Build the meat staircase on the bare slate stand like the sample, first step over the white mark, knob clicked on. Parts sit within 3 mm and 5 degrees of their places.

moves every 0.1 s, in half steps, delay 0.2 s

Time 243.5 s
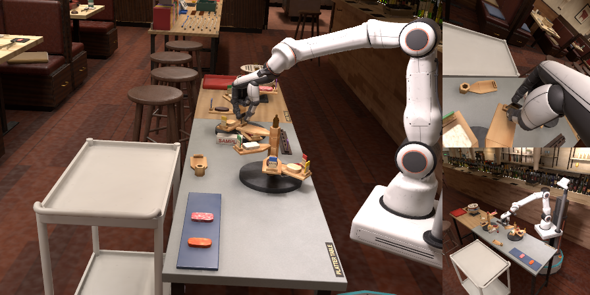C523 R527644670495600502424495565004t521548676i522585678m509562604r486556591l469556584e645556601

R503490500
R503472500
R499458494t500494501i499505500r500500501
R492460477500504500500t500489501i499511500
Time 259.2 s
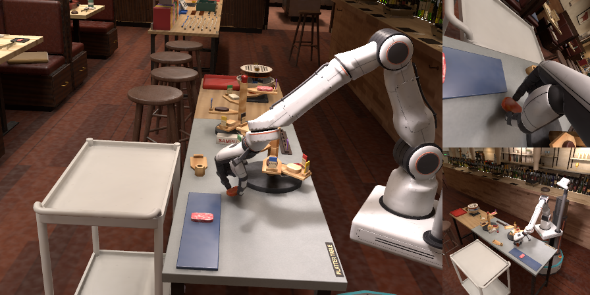C523 R520684609516597518427499568016t521540677i522592678m509563592r486560582l469559574e621563588

R504390515500520497500
R504398522500528497500
R507410529500534497500
R509428533501536498500
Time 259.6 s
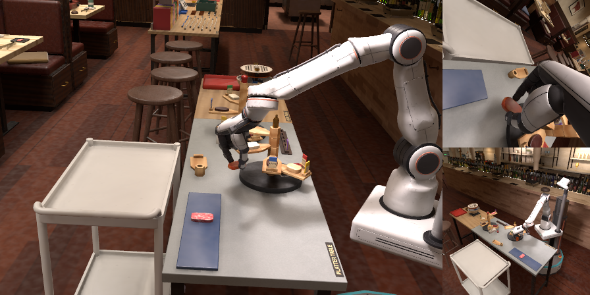C523 R520660611518597515436499577016t521540677i522592678m509563592r486560582l469559574e629559590

R510442534501538498500
R512460535500538497500
R512468538500538497500
R516474540501538498500
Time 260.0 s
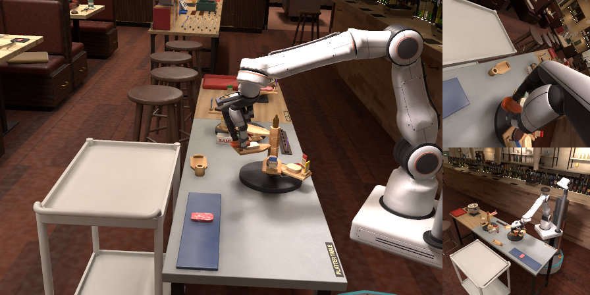C523 R522645617521597509460500591016t521540677i522592678m509563592r486560582l469559574e628560590

R521478544501540498500
R522484545501538498500
R523488550501538498500
R527490556501540498500
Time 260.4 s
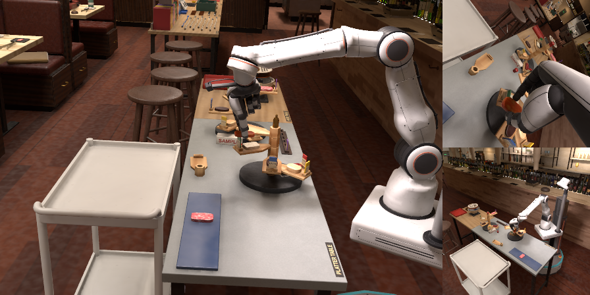C523 R525640626523597502488501599016t521540677i522592678m509563592r486560582l469559574e623562592

R528492561500540497500
R529496567500538497500
R527500573501538498500
R527504577501538498500
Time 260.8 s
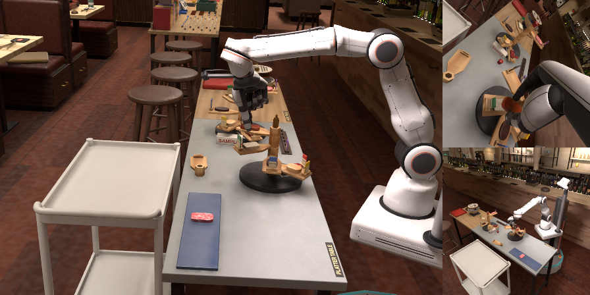C523 R531638637523597495517501599016t521540677i522592678m509563592r486560582l469559574e619564596

R523510582501538498500
R517516580501536498500
R510522573501534498500
R505522555501526498500
